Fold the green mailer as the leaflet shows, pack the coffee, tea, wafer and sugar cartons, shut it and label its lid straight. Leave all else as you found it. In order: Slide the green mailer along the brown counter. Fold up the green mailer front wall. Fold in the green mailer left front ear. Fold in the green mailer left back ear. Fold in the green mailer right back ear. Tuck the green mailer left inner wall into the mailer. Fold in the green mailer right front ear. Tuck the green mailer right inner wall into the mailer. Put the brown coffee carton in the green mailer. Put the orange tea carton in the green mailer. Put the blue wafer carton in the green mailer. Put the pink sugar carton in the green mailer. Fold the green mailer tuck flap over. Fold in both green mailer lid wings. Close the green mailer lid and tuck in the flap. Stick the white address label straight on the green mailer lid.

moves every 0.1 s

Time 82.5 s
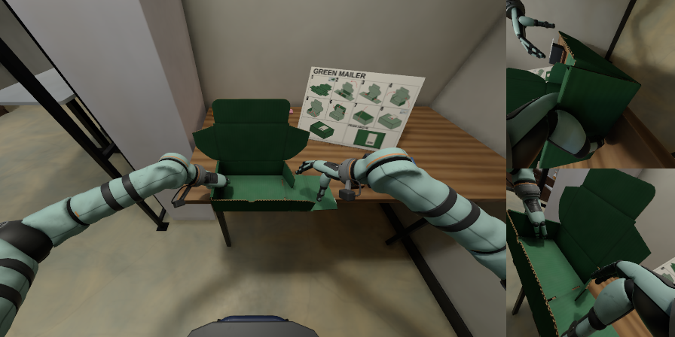C547 R540599327473596503459486590081t513490603i518589604m504589605e617581263 L469620341493590542401498487006t511474603i518457606m503455604e392580277 E500534

R508505489496515506500e505507484
R506510492495515504500e502508489
R502517497495516502500
R499524502495516501500
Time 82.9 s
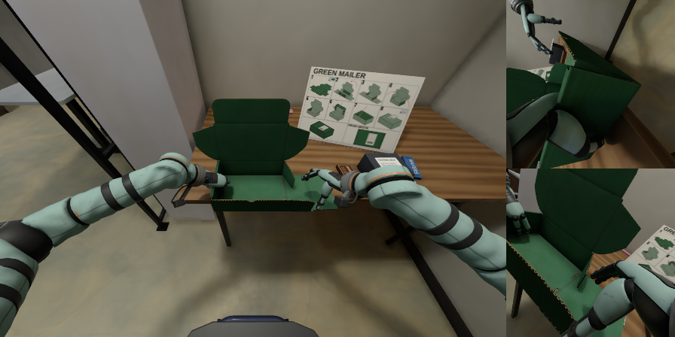C547 R542605324468595503483491598081t513490603i518589604m504589605e618585258 L469620341493590542401498487006t511474603i518457606m503455604e392580277 E500534

R497525506495516500500
R496523509495514499500
R493514516497509499500
R490505523
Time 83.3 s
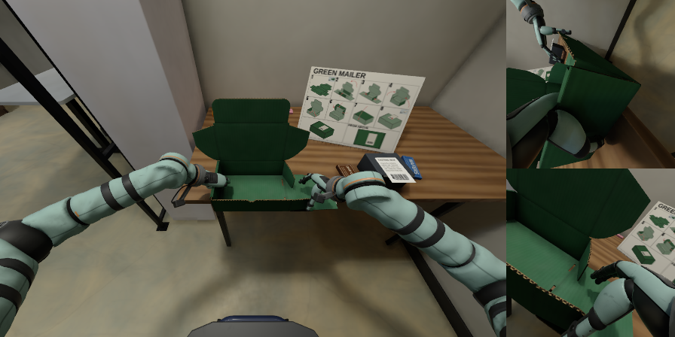C547 R539613330469595503500497600081t513489603i518589604m504589605e612592261 L469620341493590542401498487006t511474603i518457606m503455604e392580277 E500534

R485501524500501500500
R480500521
R475499515
R472499508
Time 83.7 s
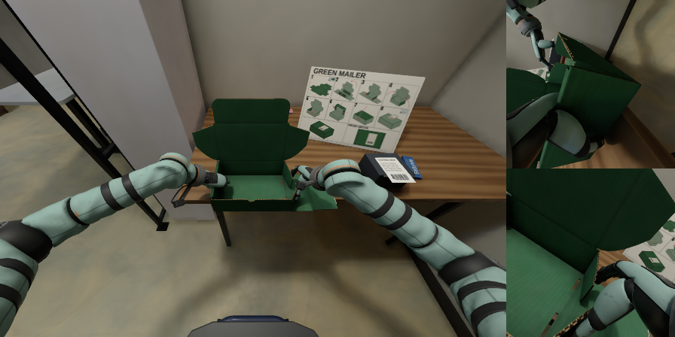C547 R530614338469595503500497600081t511489603i518589604m504589605e603594270 L469620341493590542401498487006t511474603i518457606m503455604e391579277 E500534

R471499503
R472499501t503500500
R475499501502500500500t504500500
R477499501504501500500t505500500
